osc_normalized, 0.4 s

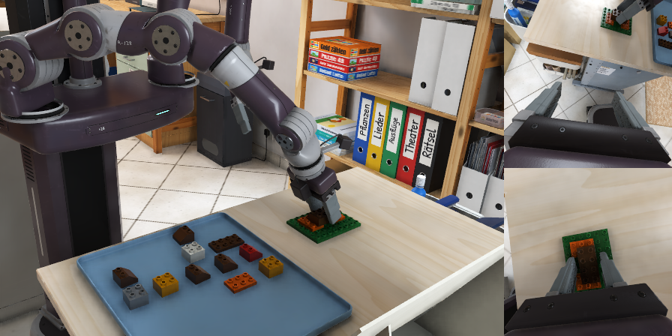R 563 153 34, 11 44 -89, 97 -23 1, 45. L 261 312 108, 60 -18 -78, -21 -97 6, 94. Base. Camera 1020 -665 537, -57 71 -41, 77 64 4

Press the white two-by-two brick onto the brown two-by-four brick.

[-0.086, -0.230, 0.176, -0.008, 0.011, -0.001, 0.05, 0.000, 0.000, 0.000, 0.000, 0.000, 0.000, -1.00, 0.000, 0.000, 0.000]
